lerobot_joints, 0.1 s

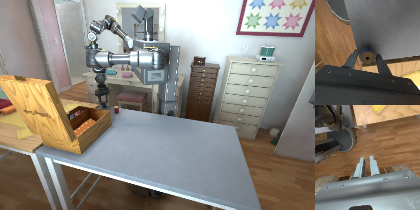R joints 137 42 -122 124 -73 29 107, 429 -300 332, 0 1 -100, 87 -50 0, 15. L joints 89 -18 -115 85 -65 2 138, 403 -97 45, 0 0 -100, 83 56 0, 52. Torso joints 779. Base. Camera 375 1159 590, -30 -85 -42, -95 32 3
{"right_j1.pos": 137.3, "right_j2.pos": 42.3, "right_j3.pos": -121.8, "right_j4.pos": 124.4, "right_j5.pos": -72.7, "right_j6.pos": 29.2, "right_j7.pos": 107.0, "right_grip.pos": 14, "left_j1.pos": 89.4, "left_j2.pos": -18.2, "left_j3.pos": -115.1, "left_j4.pos": 85.5, "left_j5.pos": -65.3, "left_j6.pos": 1.5, "left_j7.pos": 138.3, "left_grip.pos": 47, "t1.pos": 779.4, "forward.pos": 0.0, "left.pos": 0.0, "turn_left.pos": 0.0}

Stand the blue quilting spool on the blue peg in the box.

{"right_j1.pos": 137.4, "right_j2.pos": 42.3, "right_j3.pos": -121.8, "right_j4.pos": 124.4, "right_j5.pos": -72.7, "right_j6.pos": 29.2, "right_j7.pos": 107.0, "right_grip.pos": 14, "left_j1.pos": 89.3, "left_j2.pos": -18.2, "left_j3.pos": -115.1, "left_j4.pos": 85.5, "left_j5.pos": -65.3, "left_j6.pos": 1.5, "left_j7.pos": 138.4, "left_grip.pos": 43, "t1.pos": 779.4, "forward.pos": 0.0, "left.pos": 0.0, "turn_left.pos": 0.0}
